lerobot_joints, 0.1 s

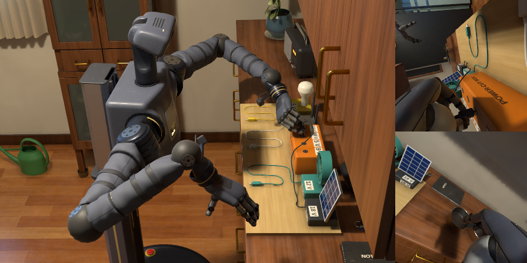R joints 110 103 -75 124 -88 87 -158, 368 -441 1129, 0 0 -100, 100 0 0, 96, tips 15 -12 123, 21 106 124, 4 106 125, -13 107 122, -28 104 102. L joints 77 67 -84 116 104 -25 -92, 545 155 1005, 80 -24 -55, 29 96 1, 0, tips 14 -36 124, 16 -59 125, 7 -45 63, -10 -43 56, -22 -42 51. Torso joints 674. Base. Camera 502 -1517 2130, -16 81 -56, 99 16 -4
{"right_j1.pos": 109.7, "right_j2.pos": 102.5, "right_j3.pos": -74.9, "right_j4.pos": 123.9, "right_j5.pos": -87.9, "right_j6.pos": 86.5, "right_j7.pos": -158.2, "right_grip.pos": 100, "right_thumb_x.pos": 14.9, "right_thumb_y.pos": -12.1, "right_thumb_z.pos": 123.1, "right_index_x.pos": 21.1, "right_index_y.pos": 105.7, "right_index_z.pos": 124.2, "right_middle_x.pos": 3.9, "right_middle_y.pos": 106.3, "right_middle_z.pos": 125.3, "right_ring_x.pos": -12.5, "right_ring_y.pos": 106.7, "right_ring_z.pos": 121.6, "right_little_x.pos": -28.1, "right_little_y.pos": 104.4, "right_little_z.pos": 102.2, "left_j1.pos": 76.8, "left_j2.pos": 67.3, "left_j3.pos": -83.6, "left_j4.pos": 116.5, "left_j5.pos": 104.2, "left_j6.pos": -25.4, "left_j7.pos": -92.3, "left_grip.pos": 1, "left_thumb_x.pos": 13.7, "left_thumb_y.pos": -36.5, "left_thumb_z.pos": 123.6, "left_index_x.pos": 15.7, "left_index_y.pos": -58.8, "left_index_z.pos": 125.4, "left_middle_x.pos": 6.5, "left_middle_y.pos": -45.1, "left_middle_z.pos": 62.6, "left_ring_x.pos": -10.3, "left_ring_y.pos": -43.0, "left_ring_z.pos": 56.1, "left_little_x.pos": -21.8, "left_little_y.pos": -41.9, "left_little_z.pos": 51.1, "t1.pos": 673.8, "forward.pos": 0.0, "left.pos": 0.0, "turn_left.pos": 0.0}

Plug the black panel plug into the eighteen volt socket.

{"right_j1.pos": 109.6, "right_j2.pos": 102.0, "right_j3.pos": -74.9, "right_j4.pos": 123.7, "right_j5.pos": -88.1, "right_j6.pos": 86.6, "right_j7.pos": -157.9, "right_grip.pos": 100, "right_thumb_x.pos": 14.9, "right_thumb_y.pos": -12.0, "right_thumb_z.pos": 123.1, "right_index_x.pos": 21.1, "right_index_y.pos": 105.6, "right_index_z.pos": 124.3, "right_middle_x.pos": 3.9, "right_middle_y.pos": 106.3, "right_middle_z.pos": 125.3, "right_ring_x.pos": -12.6, "right_ring_y.pos": 106.7, "right_ring_z.pos": 121.6, "right_little_x.pos": -28.2, "right_little_y.pos": 104.3, "right_little_z.pos": 102.2, "left_j1.pos": 75.4, "left_j2.pos": 66.9, "left_j3.pos": -83.6, "left_j4.pos": 115.1, "left_j5.pos": 105.4, "left_j6.pos": -25.4, "left_j7.pos": -94.5, "left_grip.pos": 0, "left_thumb_x.pos": 19.8, "left_thumb_y.pos": -63.2, "left_thumb_z.pos": 111.3, "left_index_x.pos": 21.7, "left_index_y.pos": -29.5, "left_index_z.pos": 111.3, "left_middle_x.pos": 6.4, "left_middle_y.pos": -45.1, "left_middle_z.pos": 63.2, "left_ring_x.pos": -10.4, "left_ring_y.pos": -43.2, "left_ring_z.pos": 55.7, "left_little_x.pos": -21.2, "left_little_y.pos": -41.8, "left_little_z.pos": 51.4, "t1.pos": 673.4, "forward.pos": 0.0, "left.pos": 0.0, "turn_left.pos": 0.0}
